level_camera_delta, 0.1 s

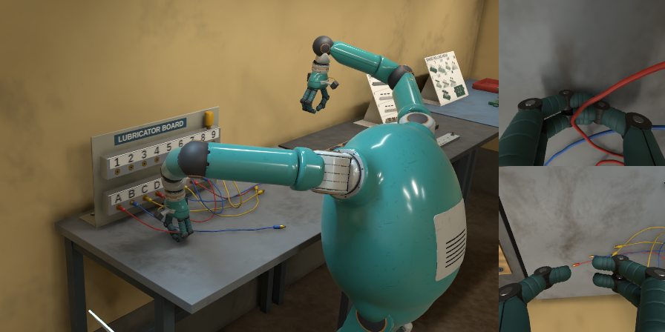R 260 558 2008, -3 100 3, -68 0 -73, 24, tips 0 -21 129, 12 20 130, -12 20 130. L -173 864 1582, 7 100 6, -74 1 67, 0, tips 0 -1 122, 12 5 125, -12 7 125. Base. Camera 861, 2 36 93, 100 -5 0

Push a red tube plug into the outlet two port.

R500501500500500500499t500500500i500500500m500500500 L500500500t500491496i500509496m500507496 B500500500
